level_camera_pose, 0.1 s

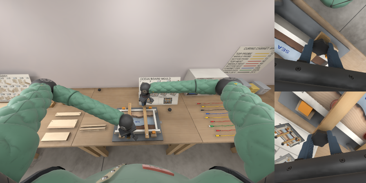R 67 719 526, 0 100 0, -62 0 -78, 32. L -65 718 241, 0 100 0, -89 0 -46, 32. Base. Head 0 46. Camera 830, 0 72 69, 100 0 0
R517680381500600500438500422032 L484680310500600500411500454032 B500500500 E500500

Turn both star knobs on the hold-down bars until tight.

R517680381500600500408500461000 L484680311500600500400500503000 E500499
